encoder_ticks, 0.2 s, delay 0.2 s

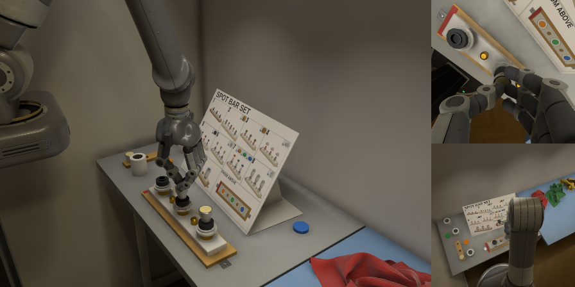R joints 11 27 -11 135 10 22 6, 405 -136 144, 0 0 -100, 68 -73 0, 0, tips 0 -10 173, 30 10 177, 0 11 177, -30 10 177. Torso joints 868. Camera 76 -922 664, 43 78 -45, 87 -49 -2
2174,2356,1922,3583,2158,2299,2120,0,0,-10,173,30,10,177,0,11,177,-30,10,177,868

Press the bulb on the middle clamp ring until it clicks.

2180,2368,1929,3582,2166,2286,2119,5,0,-15,176,30,13,178,0,13,178,-30,13,178,868
